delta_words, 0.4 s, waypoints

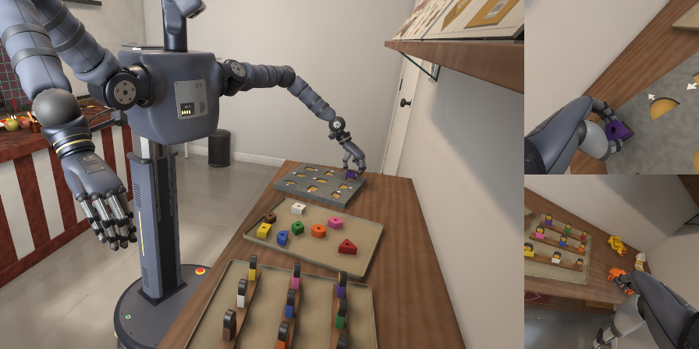R -256 335 526, 0 100 0, 78 0 -62, 96, tips 15 -12 123, 21 106 124, 4 106 125, -13 107 122, -28 104 102. L 429 543 1375, -1 100 0, -86 0 51, 30, tips 15 -23 124, 23 -68 125, 7 -68 125, -10 -43 56, -22 -42 51. Base. Camera 597, 2 39 92, 100 -5 0

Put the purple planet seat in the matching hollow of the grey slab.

R right 0 L down 1 near 1 cw 1 close 15t504467489i498517495m499517493r500500500l500500500 B500500500
